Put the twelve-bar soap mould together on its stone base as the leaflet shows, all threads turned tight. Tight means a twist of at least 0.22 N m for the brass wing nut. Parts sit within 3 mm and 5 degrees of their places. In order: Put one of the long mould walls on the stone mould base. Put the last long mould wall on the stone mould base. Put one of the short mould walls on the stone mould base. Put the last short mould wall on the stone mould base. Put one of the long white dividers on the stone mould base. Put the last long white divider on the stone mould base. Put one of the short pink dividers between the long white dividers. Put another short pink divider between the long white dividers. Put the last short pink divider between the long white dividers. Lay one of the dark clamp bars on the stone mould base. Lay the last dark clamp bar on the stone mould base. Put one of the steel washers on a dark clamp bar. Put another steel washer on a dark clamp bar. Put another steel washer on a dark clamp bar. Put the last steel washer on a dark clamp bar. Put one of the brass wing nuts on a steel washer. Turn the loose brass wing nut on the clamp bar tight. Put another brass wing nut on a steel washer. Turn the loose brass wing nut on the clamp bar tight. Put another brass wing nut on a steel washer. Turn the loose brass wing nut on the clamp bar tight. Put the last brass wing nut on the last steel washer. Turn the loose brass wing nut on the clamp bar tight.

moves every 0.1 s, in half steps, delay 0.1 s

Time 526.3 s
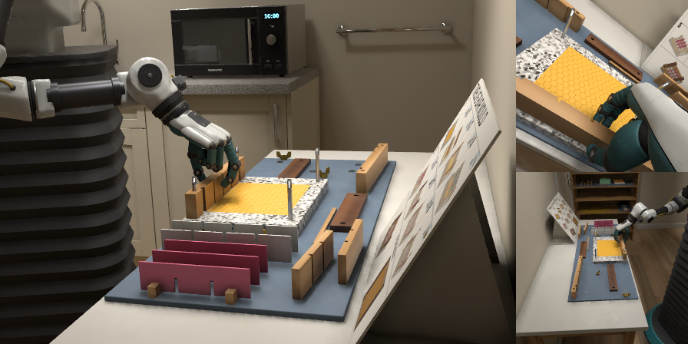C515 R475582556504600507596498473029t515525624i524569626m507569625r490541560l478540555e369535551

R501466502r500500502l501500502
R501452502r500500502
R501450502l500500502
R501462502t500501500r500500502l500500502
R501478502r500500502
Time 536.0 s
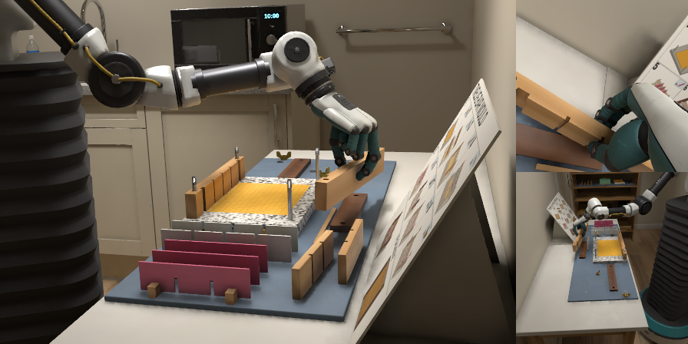C515 R538574531499600500587500451014t514529624i523558625m506559626r490542556l478542551e436532544

hold
hold
hold
hold
hold
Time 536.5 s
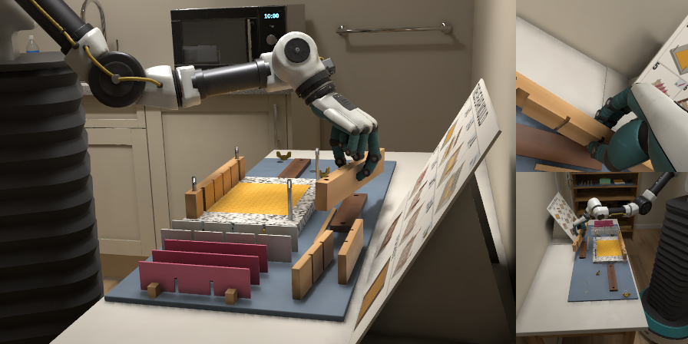C515 R538574530499600500587500451014t514529624i523558625m506559626r490542556l478542551e436532544

R492466507500498500500
R482438514500496500500
R459428533501488497500
R437442554501480497500
R422462571501474497500
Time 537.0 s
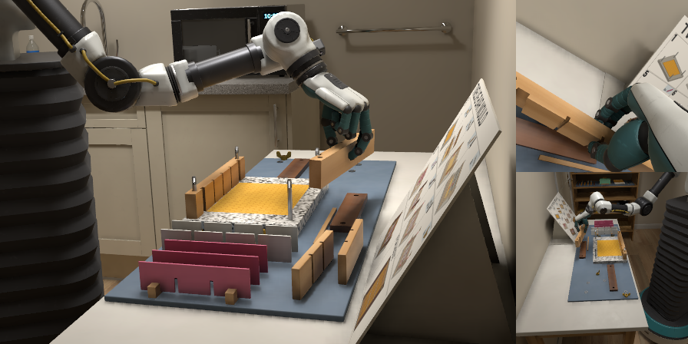C515 R531563536501600500591499458014t514529624i523558625m506559626r490542556l478542551e431536544

R421480574501474497500
R435502560502480499500
R454516542502486499500
R478514519
hold
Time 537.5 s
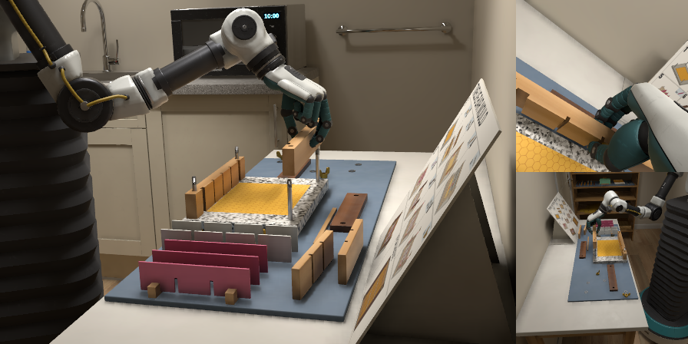C515 R518564549502600501596498472014t514529624i523558625m506559626r490542556l478542551e418543550

R499496503
hold
hold
hold
hold
R496496501
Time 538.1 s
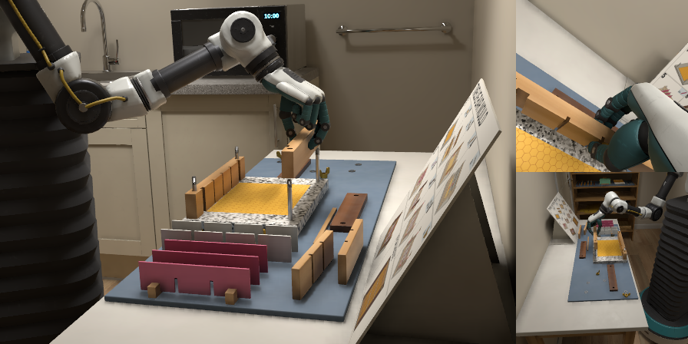C515 R518564549502600501596499472014t514529624i523558625m506559626r490542556l478542551e418543550

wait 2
R497498503
R497500503497502499500
R497500503497504499500t502519494i499488495m500491496r500501499
R499500503
R498500501
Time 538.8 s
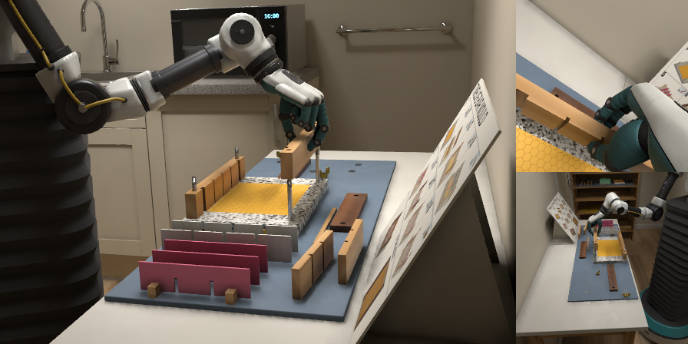C515 R518565549502600500595498470014t514529624i524557625m506559626r490543556l478542550e418544551

R498502501i497490496
R498502501
R498504501
R496506501
R496510501
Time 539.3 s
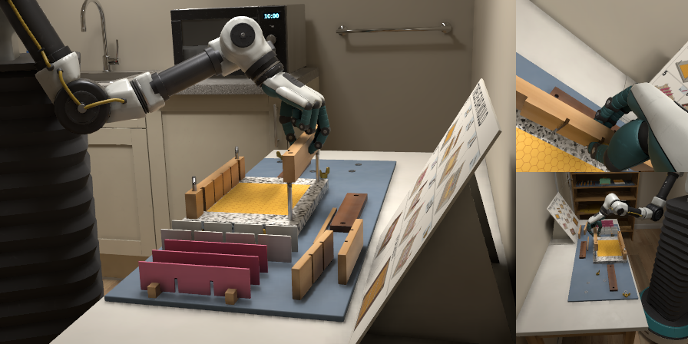C515 R518566549503600500595497470014t514529624i523558625m506559625r490543556l478542550e417544551

hold
R496510501
hold
Rt504520494
hold
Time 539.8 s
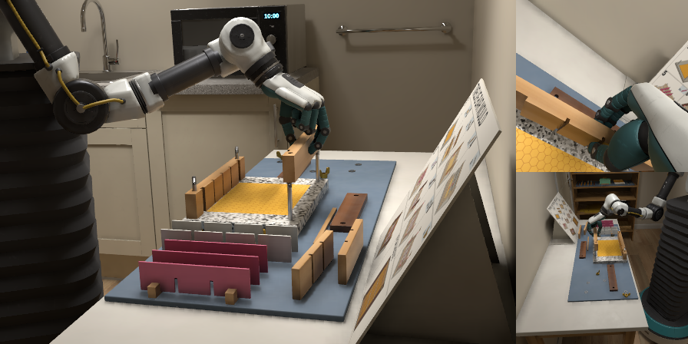C515 R518566549503600500595497470014t514529624i523558625m506559625r490543556l478542550e417544550

R496508501
R496502501501502502500
R497498503
R499492503
R499488503498502501500
R498484501498504501500
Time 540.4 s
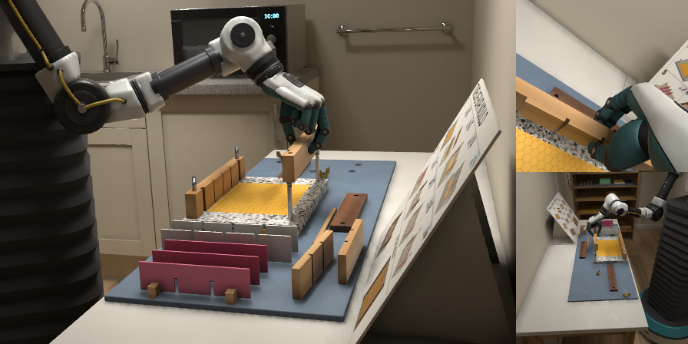C515 R518566549502600501595498469014t515529624i523558625m506559625r490543556l478542550e418544551

R496484501
hold
hold
hold
R498496501500498500500
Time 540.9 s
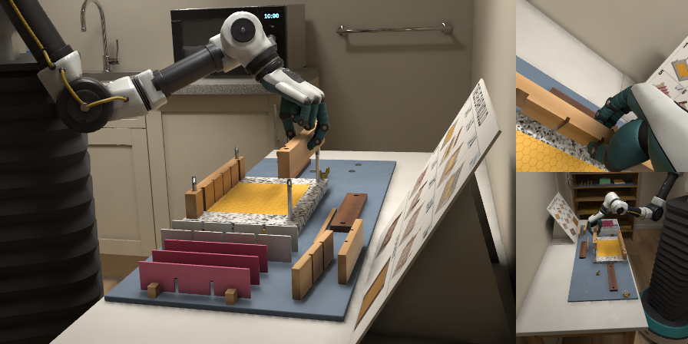C515 R518564549502600500595498468014t515529624i523558625m506559625r490543556l478542550e418543551

R498498501
R498500501498498501500
R498500501498498501500
R499500503
R499500503
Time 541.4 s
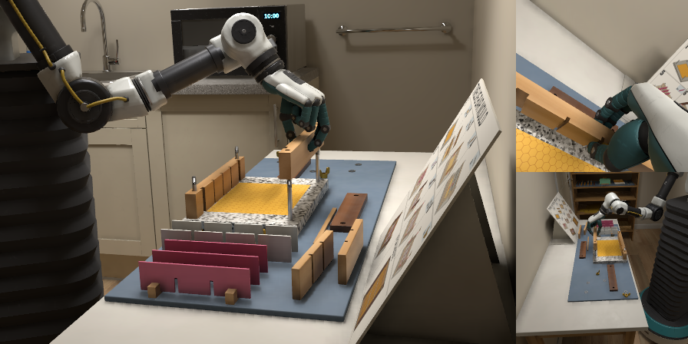C515 R518565549501600499595498469014t515529624i523558625m506559625r490543556l478542550e418543551

R498502501
R496504501
R496506501
R497508503
R498504501
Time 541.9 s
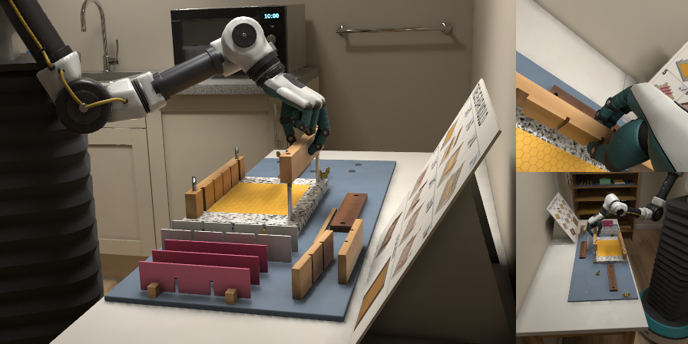C515 R518567549501600499595498470014t515529624i523558625m506559625r490543556l478542550e418544551

R498500501
hold
Rm499492497
hold
R499504503
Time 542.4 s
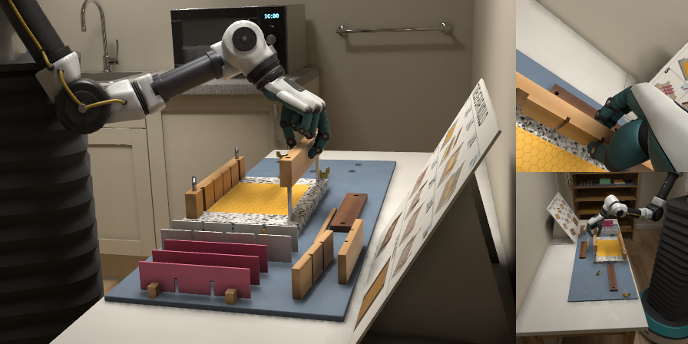C515 R518568549501600499595498470014t515529624i523558625m506559626r490543556l478542550e417544551

R499520503
R498534501
R498540501
R498542501
R498542501
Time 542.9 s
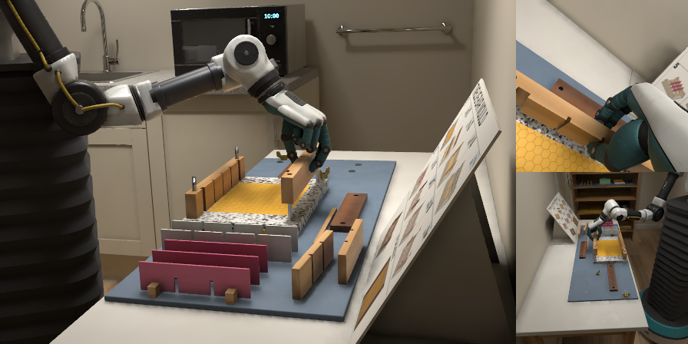C515 R518576549501600499595498470014t515529624i523558625m506559626r490543556l478542550e416544551

R498536501
R498528501
R499518503t501510497i499494498m500496498
R499508503t500501500i500499500m500499500
Rt500498500i500502500m500502500
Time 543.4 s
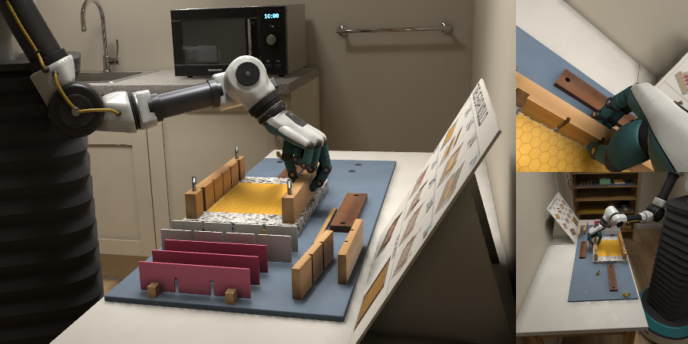C515 R518584549502600499595498470016t514527624i523558625m506559626r490543556l478542550e415545551

Rt500497500i500505500m500505500
Rt500495500i500509500m500510500r500499502l500499501
R498498501t501496500i500508500m500508500r500496503l501498505
Rt501500500r500499505l500499504
R498492501t500502500r500499504l501498504
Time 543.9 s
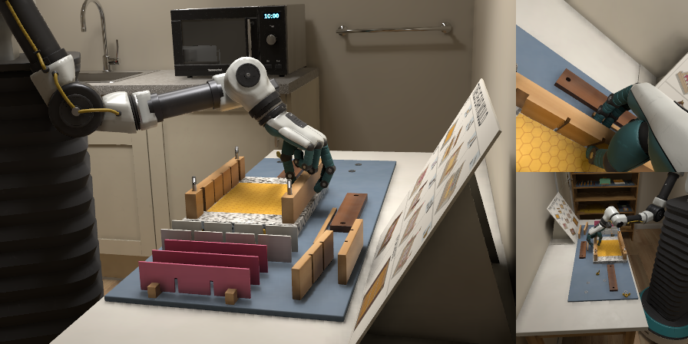C515 R518584549501600499595498470030t515523624i523568625m506569626r490540559l478540554e415545551

R497464499r500501505l500499504
R498432494t500505500i500497500m501497499r500499506l501499505
R502412473t501506499i500499500r500500504l500500503
R507410446t501512497i500496499m500493498r500500499l500501499
R510434417501498502500t501518495i499492498m499491497l501500497
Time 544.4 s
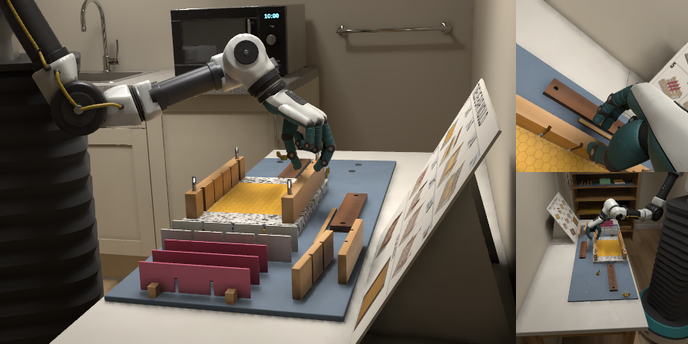C515 R519569543502600499595498469019t516531623i523566625m506565625r490541565l478539559e418544546

R511464397t499496501i500502501m500501501r500500501l500500501
R513486385t500498501i500500501m500500501r500500501l500500501
R513494383t499490503i501503501m500505502r500500502l500500502
R513496385
R513496383500500500500
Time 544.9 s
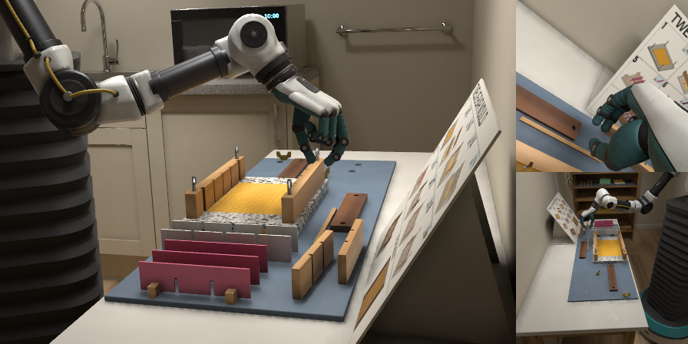C515 R522566515501600500596499470020t515530624i524565625m506565625r490540566l479539559e421537520

R513494385
R514494383500500500500
R515496385
R514500387
R511518401
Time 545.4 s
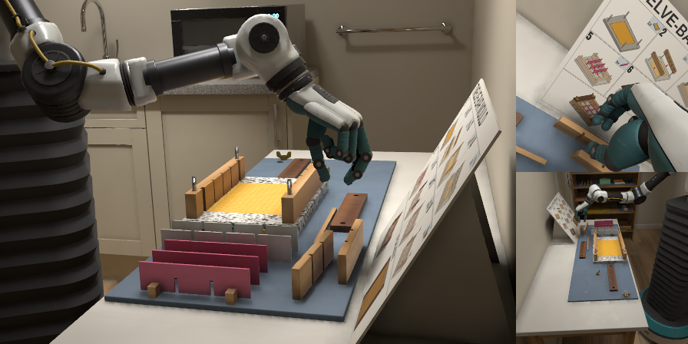C515 R526566486500600500596500471021t515529625i524565625m506566625r490540566l479539560e423526502

R507536424
R503550458498498501500
R499552487
R499536503
hold
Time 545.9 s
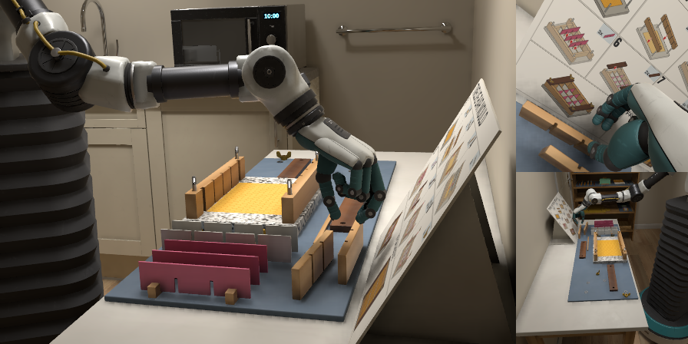C515 R528577475499600500596501472022t515529625i524565625m506566625r490540566l479539560e426524504

hold
hold
R496518501t500501500i500499500m500499500
R497540503
R497548503
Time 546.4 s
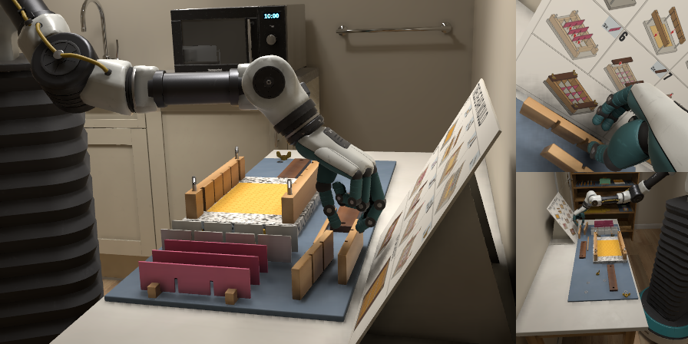C515 R527581475499600500596501472020t515529625i524564625m506565625r490540566l479539560e427525505

R499542503499502498500t500506500i500496500m500495500
R496526501i500496500
Rt500505500i500495500m500495500
Rt500505500i500495500m500495500
Rt500501500i500495500m500495500
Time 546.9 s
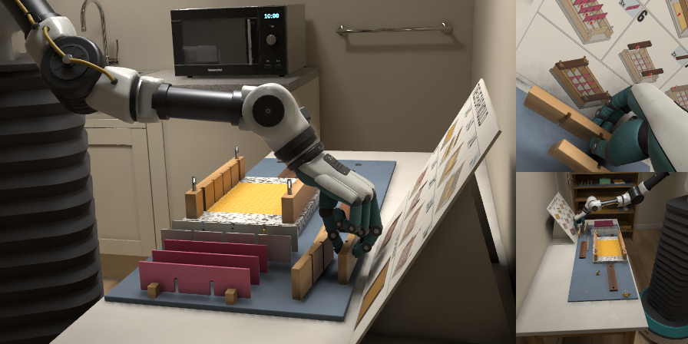C515 R527588476500600500596500471009t515535625i524559626m506559626r490540566l479539560e429526508

Rt501506498i499498499m500498498
Rt502516494i499495497m500494496r500500498l500501498
R499498503t503525490i498491496m500491495r500500497l501500497
R499496503t503525489i498488495m499489494l501500497
Rm499488495r500500497l501501497
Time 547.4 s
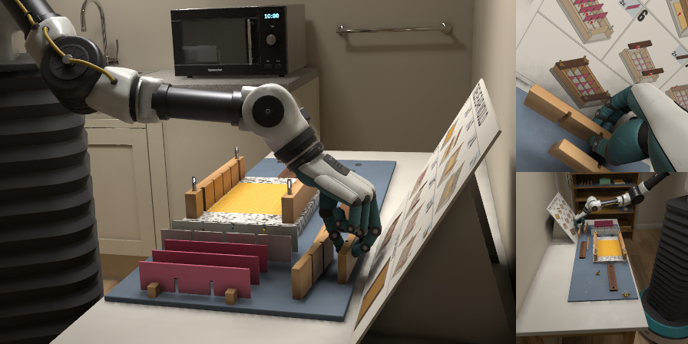C515 R528588476500600500596500471006t515537624i524559625m506558625r491540563l479539557e429526508

Rm499488494r499500497l500500498
R496492501l500500498
R496476501t502523490r500500497l500500498
R498456501
R498434501r500501497l500501498
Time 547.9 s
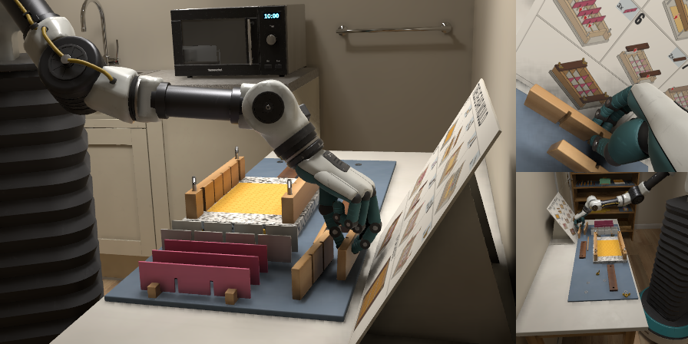C515 R528585476500600499596500471006t515537624i524559625m506558625r490540559l479540554e428526508

R496422501
R497424503
R496440501r500501499l500501499
R499464503
R499482503
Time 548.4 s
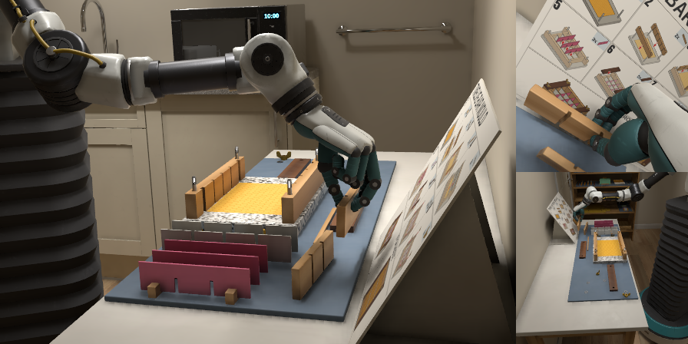C515 R527570476500600499596500471006t515537624i524558625m506558625r490542557l478541551e425523501

Rr499501499
hold
hold
R495484519502490499500
R491474542502482499500
R487476565500472500500
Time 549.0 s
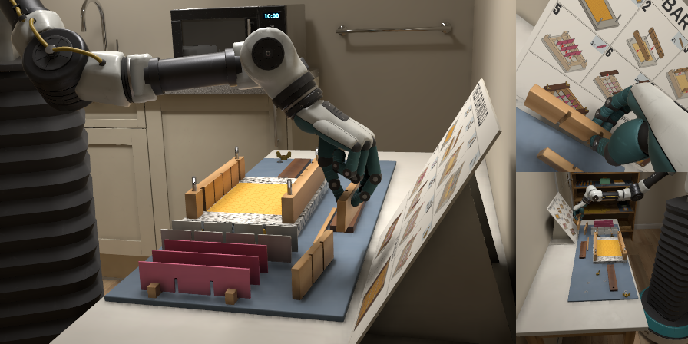C515 R527568478500600500597500475006t515537624i524558625m506558625r489542556l478542551e424523499

R484488579500466500500
R485494588500462500500
R485496588502460499500
R485496588502460499500
R485498588502460499500
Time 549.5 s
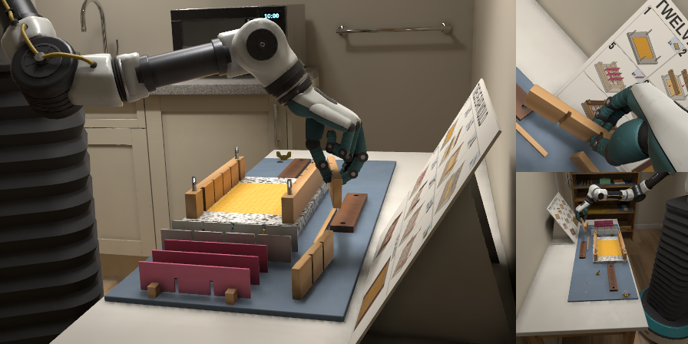C515 R524566497501600500600499505006t515537624i524558625m506558625r489542556l478542551e420527501

R484496586500462500500
R485496588500462500500
R485496588502462499500
R485496588502462499500
R484496586502462499500
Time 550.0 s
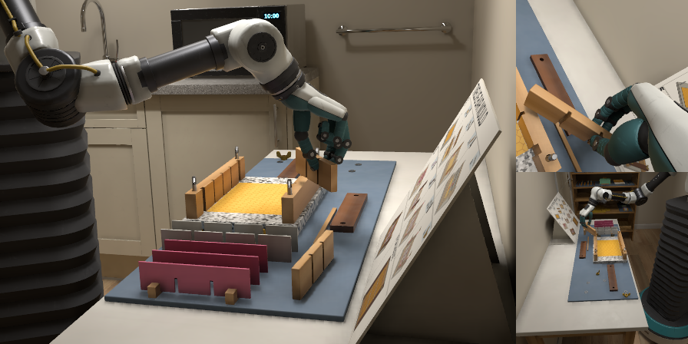C515 R521566519501600501593499537006t515537624i524558625m506558625r489542556l478542551e420532508

R487494587502462499500
R485496588502462499500
R485496588500460500500
R484496586500460500500
R485496588501462502500
